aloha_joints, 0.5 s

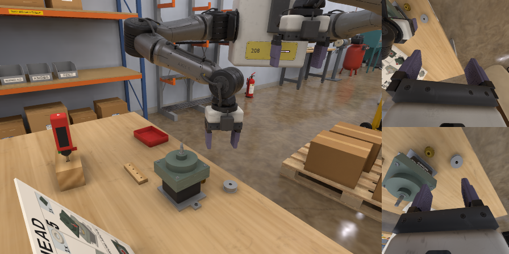R joints 83 48 -103 105 80 -74 54, 497 -237 165, 1 0 -100, -11 99 0, 64. L joints 97 7 -84 87 97 -97 82, 490 -68 393, 0 0 -100, 0 100 0, 94. Torso joints 475. Base. Camera 1073 -327 467, -91 0 -41, -1 100 2
[1.692, 0.114, -1.464, 1.525, 1.687, -1.696, 1.425, 1.00, 1.448, 0.831, -1.792, 1.840, 1.396, -1.293, 0.935, 0.68, 0.475, 0.000, 0.000, 0.000]

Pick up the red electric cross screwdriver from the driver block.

[1.689, 0.114, -1.467, 1.526, 1.684, -1.693, 1.425, 1.00, 1.538, 1.083, -1.779, 1.854, 1.484, -1.342, 0.558, 0.68, 0.477, 0.000, 0.000, 0.000]
